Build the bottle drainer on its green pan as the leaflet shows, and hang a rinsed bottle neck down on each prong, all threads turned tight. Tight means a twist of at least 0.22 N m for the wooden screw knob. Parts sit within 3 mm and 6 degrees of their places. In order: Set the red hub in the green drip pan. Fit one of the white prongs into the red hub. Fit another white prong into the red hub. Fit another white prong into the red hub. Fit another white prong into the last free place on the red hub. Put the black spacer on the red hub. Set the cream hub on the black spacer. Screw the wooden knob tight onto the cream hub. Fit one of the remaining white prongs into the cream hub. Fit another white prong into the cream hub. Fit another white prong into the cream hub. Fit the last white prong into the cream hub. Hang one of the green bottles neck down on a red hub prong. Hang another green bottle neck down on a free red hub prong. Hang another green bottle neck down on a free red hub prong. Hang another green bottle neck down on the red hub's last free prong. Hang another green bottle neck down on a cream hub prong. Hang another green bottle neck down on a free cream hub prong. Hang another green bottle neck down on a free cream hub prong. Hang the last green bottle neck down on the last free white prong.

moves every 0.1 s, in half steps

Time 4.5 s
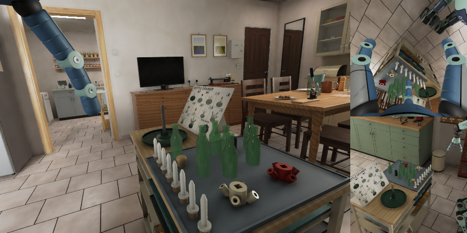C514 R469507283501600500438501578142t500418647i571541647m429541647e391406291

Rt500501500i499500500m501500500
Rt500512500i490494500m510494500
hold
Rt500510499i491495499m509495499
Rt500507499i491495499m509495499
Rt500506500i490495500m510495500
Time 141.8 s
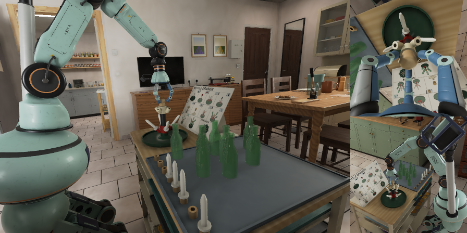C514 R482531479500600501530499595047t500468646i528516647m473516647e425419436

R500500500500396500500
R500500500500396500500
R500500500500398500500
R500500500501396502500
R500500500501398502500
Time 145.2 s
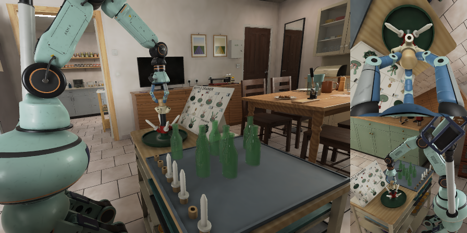C514 R482531479500600501451499587033t500475646i522512647m479512646e425419436

R497500500499602498500
R497500500498602501500
R498500501498602501500
R500500500500604500500
R498500501500604500500
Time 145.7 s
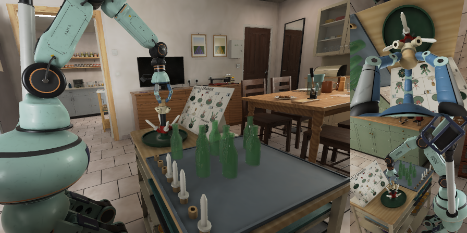C514 R482531479500600501546499589033t500475646i521512646m479511646e425419436

R498500501500604500500
R498500501498602501500
R498500501498604501500m516493493
R498500501500604500500
R498500501499604498500
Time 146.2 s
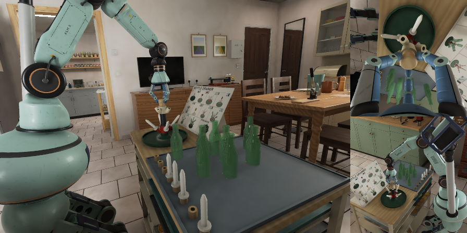C514 R482531479500600501599500511033t500475646i521512646m479512646e425419436

R498500501499602498500
R498500501500604500500
R498500501500602500500
R500500503498604501500
R500500503498604501500
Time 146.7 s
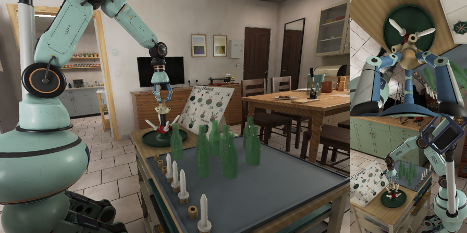C514 R482531479500600500563500423033t500476646i521513646m479512646e425419436

R500500500500604500500
R500500500500602500500
R500500503500604500500
R500500503499604498500
R500500500497604500500
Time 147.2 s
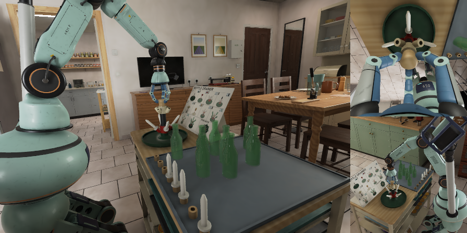C514 R481531479500600500471500404033t500476646i522512647m479513646e425419436

R500500500498604501500
R500500500500582500500
R500500500500538500500
Rt500509496i485492493m513493494
Rt500507497i488493495m510494496
hold
Rt500504499i494497498m505497498
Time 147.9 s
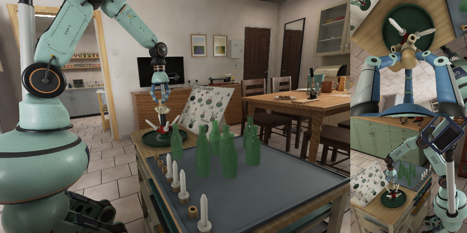C514 R481531479500600500431500428035t500474646i522513647m479512646e425419436

Rt500501500i499500500m501500500
Rt500498500i502501500m498501500
Rt500496500i503502500m497502500
Rt500494500i505503500m495503500
Rm495503500
Rt500498500
hold
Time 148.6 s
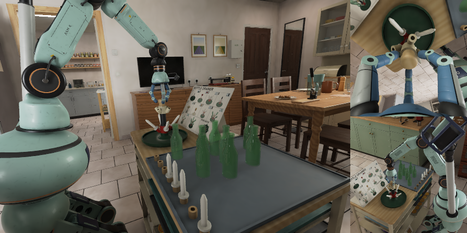C514 R481531479500600500431500428047t500468646i528516647m473516646e425419436

R500500500500476500500
R500500500502432499500
R500500500502402499500
R500498500500394500500
R500500500501392502500
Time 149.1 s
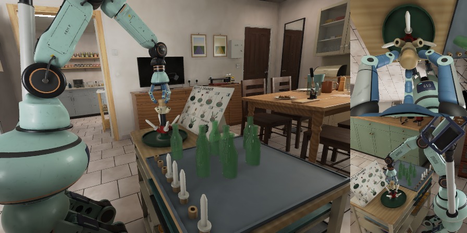C514 R482531479500600500489500401048t500468646i528516647m472516646e425419436

R500500500501394502500
R500500500500394500500
R500500500502394499500
R500500500503392500500
R500500500501392502500
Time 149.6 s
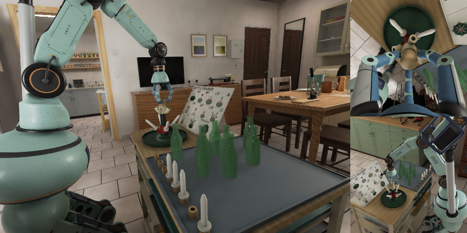C514 R481531479500600501579500439048t500468646i528516647m472516646e425419436

R500500500500392500500
R500500500500392500500
R500500500500392500500
R500500500500392500500
R500500500501394502500
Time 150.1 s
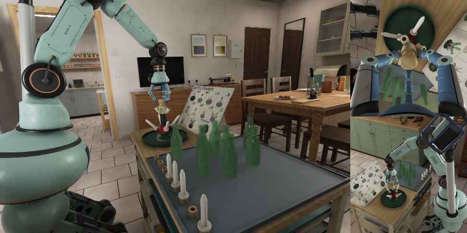C514 R481531479500600500593500537048t500468646i528516647m472516646e425419436

R500500500501394502500
R500500500502394499500
R500500500502392499500
R500500500500394500500
R500500500500392500500
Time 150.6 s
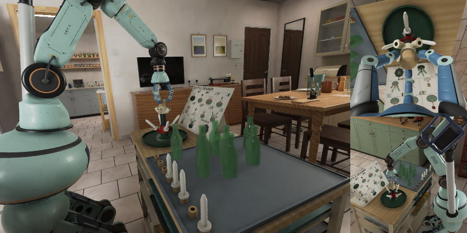C514 R481531479500600500517500599048t500468646i528516647m472516646e425419436

R500500500500416500500
R500500500500458500500
hold
hold
Rt500504500i495497499m504498500
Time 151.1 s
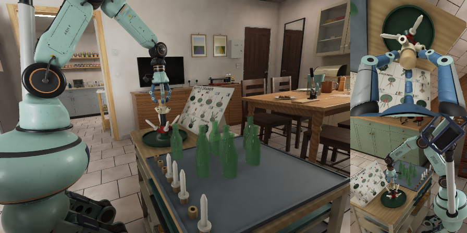C514 R481531479500600500479500598048t500468646i528516647m472516646e425419436

hold
Rt500504500i495497499m504498500
Rt500504500i496498500m504498500
Rt500504500i496498500m504498500
Rt500499500m504497500
Rt500503499i496498498m504497498
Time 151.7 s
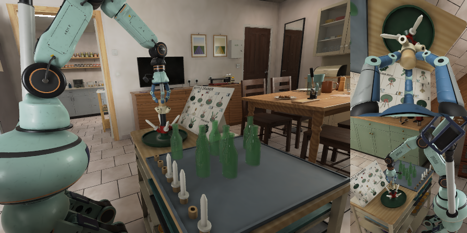C514 R481531479500600500479500598036t500473646i522512647m478513647e425419436

Rt500512495i486492493m514491493
Rt500520492i477487487m523487487
Rt500521490i475485485m525485485
R500500500500506500500
R500500500500540500500t500520491
R500500500500578500500
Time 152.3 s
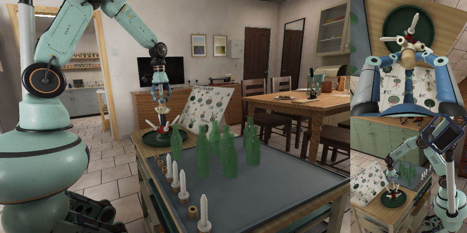C514 R482531479500600500500500600032t500475646i520512646m479513646e425419436

R500500500500592500500
R500500500500594500500
R500500500498596501500
R500500500498596501500
R500500500500594500500
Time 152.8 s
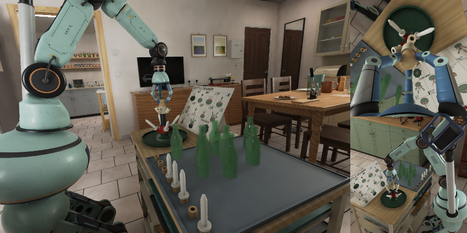C514 R482531479500600500579500562032t500475646i520512646m479513646e425419436

R500500500500596500500
R498500501500596500500
R498500501499594498500
R498500501497594500500
R498500501498592501500
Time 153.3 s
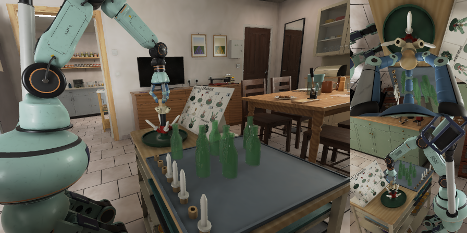C514 R482531479500600500597500476032t500476646i520512646m479513646e425419436

R498500501500574500500
R498500501500552500500
R498500501500544500500
R498500501500542500500
R498500501500542500500
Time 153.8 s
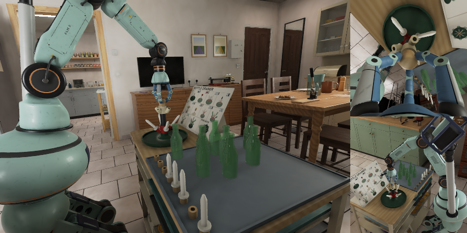C514 R482531479500600500575500433032t500476645i521510646m480514646e425419436

R498500501500542500500
R498500501500542500500i474488485m522481485
R500500500500540500500
R500500500498530501500i473490485m521479485
R498500501498520501500
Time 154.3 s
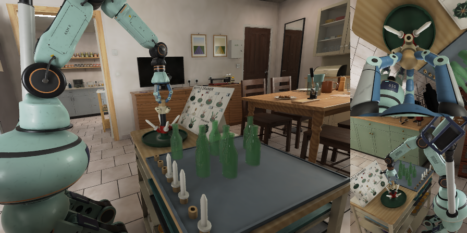C514 R482531479500600500548501413032t500476645i522509645m481515646e425419436

R498500501500516500500i472491485m520478485
R498500501500516500500
R498500501500514500500
R498500501500514500500
R498500501500514500500i471492485m520478485
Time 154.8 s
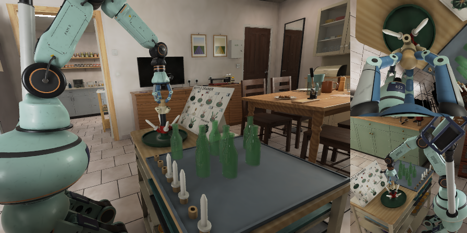C514 R482531479500600501536501407032t500476645i522509646m481515646e425419436

R498500501500514500500
R500500500500498500500
Ri471493485m519477485
hold
R498500501500502500500
hold
Rt500520491i470492484m522477484
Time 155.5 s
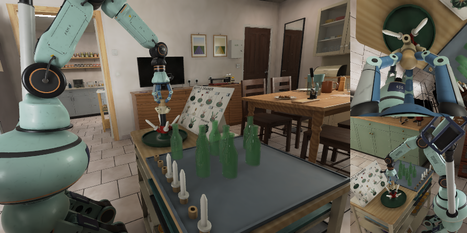C514 R482531479500600501536501407032t500476645i521510646m480514646e425419436

R498500501500508500500t500521489i469491482m523476482
R498500501500518500500i468491482
R498500501500522500500
R498500501500522500500
R498500501500516500500
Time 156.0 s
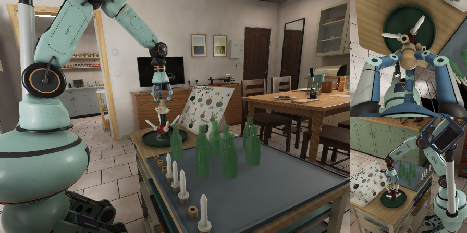C514 R482531479500600501523501403031t500477645i521510645m480514646e425419436

hold
Ri467492482m523475482
hold
Rt500518492i471493485m521478485
Rt500508497i488496495m509491495
Rt500499500i501500500m499500500
Rt500497500i502501500m498501500
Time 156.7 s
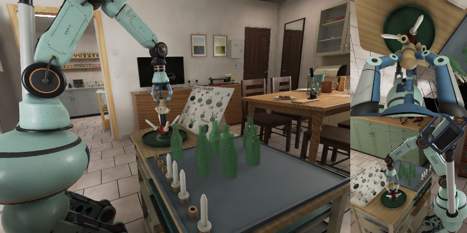C514 R482531479500600501520501402034t500476645i522511646m479515646e425419436

Rt500495500i503502500m496501500
Rt500490500i507506500m491503500
Rt500492501i508507501m491503501
Ri506505501m494502501
R502498499i502502500
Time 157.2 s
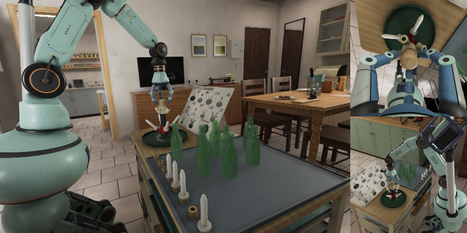C514 R482531479500600501520501402054t500466646i531517647m470518647e425419436

R502484499t500499500
R500466500t500499500
R500454500500498500500
R500452497500496500500
R504462485500486500500
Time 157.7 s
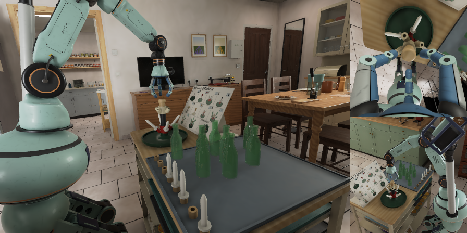C514 R482522479500600501521501402055t500465646i531517646m469518647e422416433

R504478469499476498500
R506488455499468498500
R508494444497464500500
R509496438498462501500
R510498437498462501500
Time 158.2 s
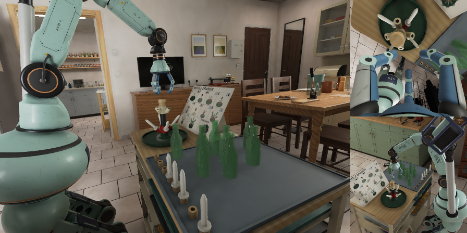C514 R484518466500600500549500413055t500465646i531517646m469518647e418413428

R509500438498464501500
R507502440498464501500
R510504443500464500500
R510506443498462501500
R508506444498462501500
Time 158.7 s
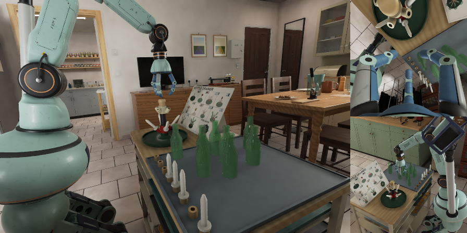C514 R486519450500600500577500436055t500465646i531517646m469518647e417412423

R508508444498462501500
R509508446498464501500
R510508447500464500500
R509510448501462502500
R507510450500462503500
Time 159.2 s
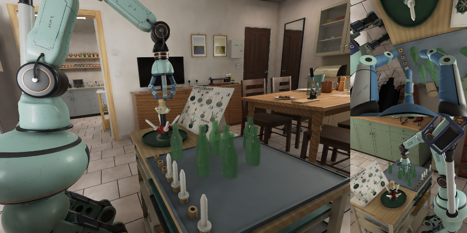C514 R488521434499600500594501467055t500465646i531517646m469518647e418411420

R507512450498464501500
R508512451500464500500
R508512451501462502500
R508512451501462502500
R508512451500464500500
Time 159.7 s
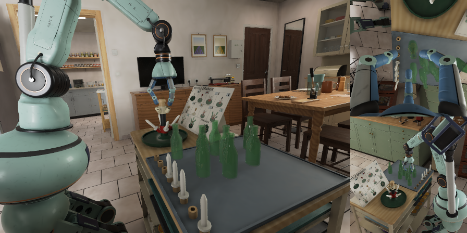C514 R491525420498600500600502503055t500465646i531517646m469518647e421412417

R507514452500464500500
R507514452500464500500
R507514452501462502500
R506514455501462502500
R508514454500464500500
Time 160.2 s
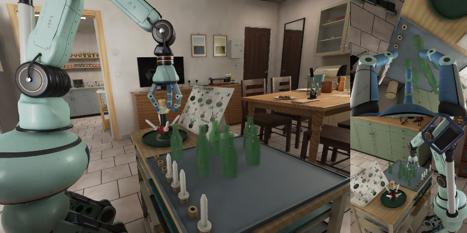C514 R492529407497600500593502538055t500465646i531517646m469518647e425414414

R508516454500464500500
R508516454500464500500
R509514456502464499500
R509516456502462499500
R508516454502462499500
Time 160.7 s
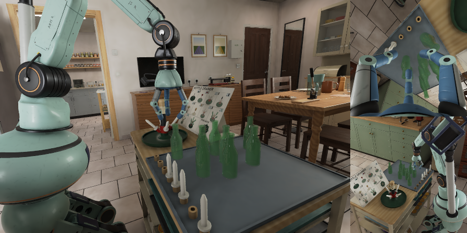C514 R495533394498600500574501568055t500465646i531517646m469518647e431416410

R505516454500464500500
R507516452500462500500
R508518454502462499500
R508518454502462499500
R508518454502462499500
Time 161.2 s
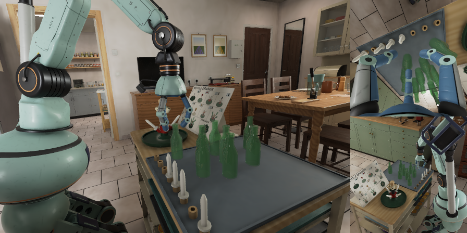C514 R497538381497600501545500589055t500465646i531517646m469518647e436419404

R510518453500464497500
R508520451500464497500
R507520452500462497500
R508520451499462498500
R507520450499464498500
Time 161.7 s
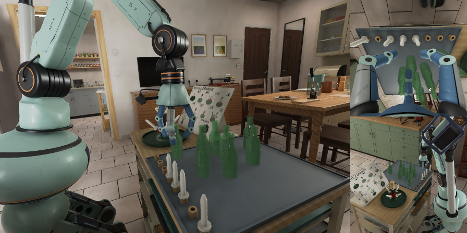C514 R499543368499600501511499599055t500465646i531517646m469518647e442423397

R507520450500464497500
R508520451500462497500
R508522451499462498500
R506522455497466500500
R504522462499468498500
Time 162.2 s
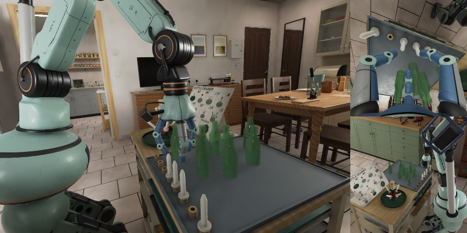C514 R501549354500600500475499597055t500465646i531517646m469518647e447429389

R502522476499476498500
R500522487499486498500
R500514497500492500500
hold
R500500500
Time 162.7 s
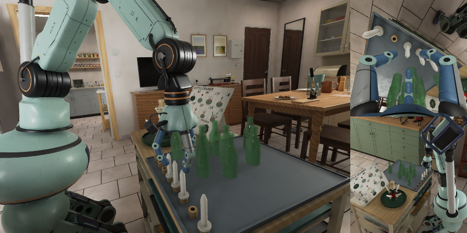C514 R501553351500600500463500593055t500465646i531517646m469518647e449432386

R500500500
R500502500t500503500i497499500m503498500
R503514500t500504500i496498500m505497500
R506530501497500500500t500504500
R507542502t500504500i496498500m505497499
R504546502t500504500i496498500m503498499
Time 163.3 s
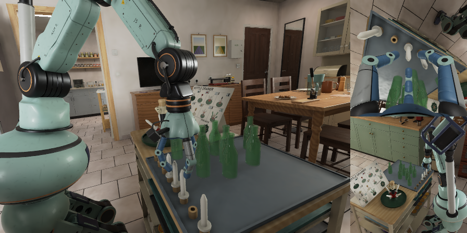C514 R502559351500600499463501593045t500469646i527515646m474515647e452435385

R503540500t500501500i498499500
R500532500t500508497i490494496m511493496
R500526500t500501500i498499500m502499500
R500520500t500508498i490494497m509495497
R500514500t500498502i504502502m495503502
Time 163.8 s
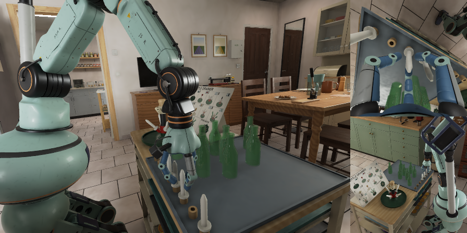C514 R503568351500600499463501593030t500475645i520511645m481511645e456440384

Ri504502502
hold
hold
Rt500504500i497498500m502499501
Rt500505500i495497500m503498501
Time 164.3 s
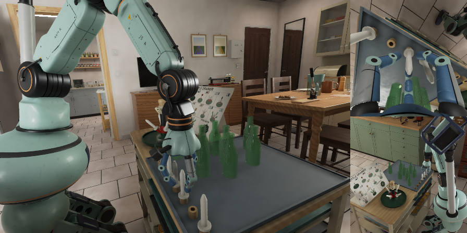C514 R503568351500600499463501593036t500474647i523513647m477513646e456440384

Rt500505500m504498500
Rt500505500i495497500m505497500
Rt500505500i495497500m505497500
Rt500505500i495497500m505497500
Rt500505500i495497500m505497500
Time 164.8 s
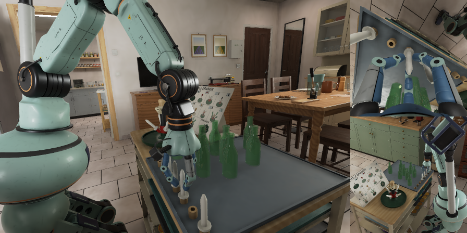C514 R503568351500600499463501593020t500483647i515509647m484510647e456440384

Rt500505500i495497500m505497500
Rt500505500i495497500m505497500
Rt500505500i495497500m505497500
Rt500503499i496498498m504497498
Rt500508495i488493492m512493492
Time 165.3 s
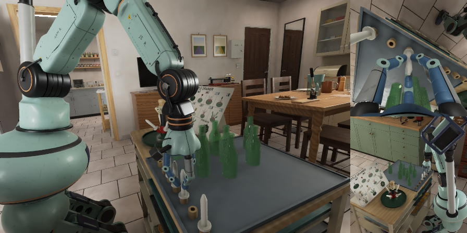C514 R503568351500600499463501593010t500487648i511506648m488507648e456440384

Rt500514491i481489486m519489486
Rt500516491i479489486m521488486
R500498500i480489487m520489487
R500484500
R500464500
